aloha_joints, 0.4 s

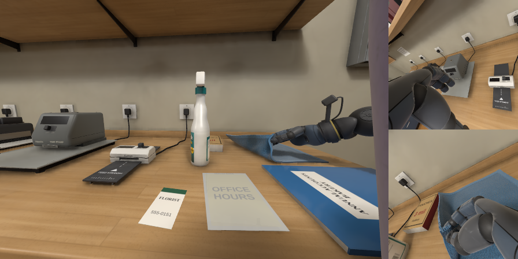R joints -46 45 59 119 96 -38 59, 386 -523 65, 63 70 -34, 65 -72 -26, 0, tips 16 38 103, 26 49 106, 7 49 106. L joints 139 5 -83 74 90 -98 70, 500 -26 370, 0 0 -100, -100 0 0, 83, tips 17 11 104, 26 -92 107, 7 -92 107. Torso joints 267. Head -40 9. Camera 238 -61 163, 76 -64 -15, -64 -77 0
[2.421, 0.079, -1.440, 1.295, 1.574, -1.712, 1.220, 1.00, 0.017, 0.011, 0.104, 0.026, -0.092, 0.107, 0.007, -0.092, 0.107, -0.805, 0.790, 1.038, 2.075, 1.670, -0.658, 1.024, 0.00, 0.016, 0.038, 0.103, 0.026, 0.049, 0.106, 0.007, 0.049, 0.106, 0.267, -0.700, 0.150]

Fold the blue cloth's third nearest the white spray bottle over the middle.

[2.423, 0.078, -1.440, 1.293, 1.574, -1.713, 1.218, 1.00, 0.017, 0.011, 0.104, 0.026, -0.092, 0.107, 0.007, -0.092, 0.107, -0.832, 0.775, 1.088, 2.067, 1.671, -0.733, 1.075, 0.00, 0.022, 0.065, 0.087, 0.026, 0.026, 0.092, 0.007, 0.036, 0.099, 0.267, -0.701, 0.150]
